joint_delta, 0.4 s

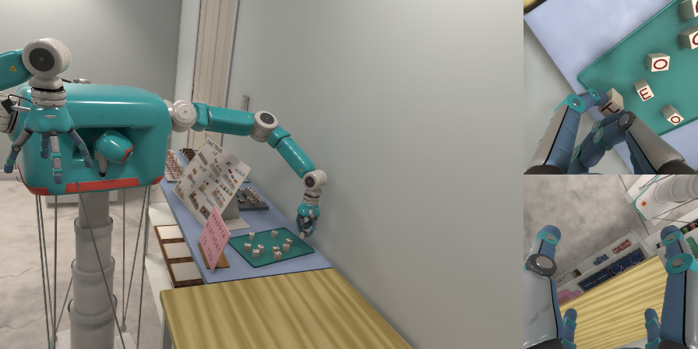R joints 91 52 -50 94 103 -115 -24, 443 -197 441, 0 0 -100, 0 100 0, 126, tips 0 -73 123, 72 0 123, 0 72 123, -72 0 123. L joints 33 87 -62 68 -78 61 -96, 362 671 76, 0 1 -100, 13 -99 0, 0, tips 0 -24 79, 14 0 124, 0 5 96, -12 0 123. Torso joints 539. Base. Camera 1288 -327 759, -73 59 -34, 58 80 15

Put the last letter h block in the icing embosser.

R502500501498501498499500 L384674436710587330861500t500500505i487500494m500507489r513500493 T498 B500500500
